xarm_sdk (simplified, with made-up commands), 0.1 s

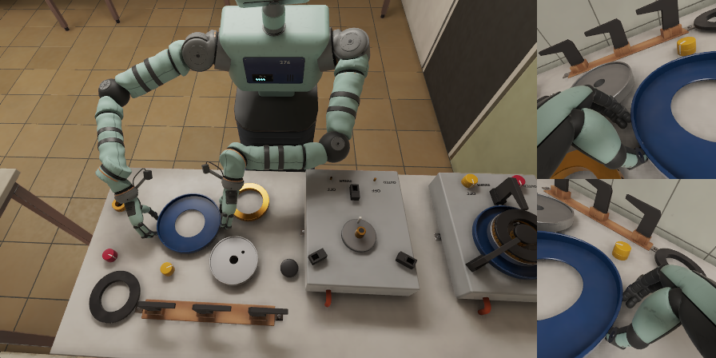R 583 -354 802, -3 39 -92, 100 6 0, 36, tips 9 15 104, 15 65 106, 4 63 105. L 551 -153 800, 11 -38 -92, -96 -28 0, 36, tips 9 -15 104, 16 -64 106, 4 -64 106. Base. Camera 933 43 1673, -52 -6 -85, -5 100 -4
right.set_servo_cartesian([583.2, -353.9, 802.2, -179.9, -23.3, 93.5])
right.set_gripper_position(384)
right.move_thumb(9.2, 15.0, 104.1)
right.move_index(15.5, 64.7, 105.6)
right.move_middle(3.5, 63.3, 105.4)
left.set_servo_cartesian([550.7, -153.4, 800.5, -179.8, -23.4, -74.1])
left.set_gripper_position(383)
left.move_thumb(9.1, -15.1, 104.5)
left.move_index(15.8, -63.8, 105.5)
left.move_middle(3.6, -64.2, 105.9)
base.move(0.0, 0.0, 0.0)

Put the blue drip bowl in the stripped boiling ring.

right.set_servo_cartesian([581.3, -346.6, 813.3, -180.0, -23.9, 94.0])
right.set_gripper_position(351)
right.move_thumb(21.2, 16.0, 104.1)
right.move_index(20.3, 59.5, 105.6)
right.move_middle(3.5, 63.2, 105.6)
left.set_servo_cartesian([548.5, -160.0, 812.7, -180.0, -24.1, -74.4])
left.set_gripper_position(364)
left.move_thumb(22.2, -15.1, 104.5)
left.move_index(20.8, -59.8, 104.5)
left.move_middle(3.6, -64.0, 104.9)
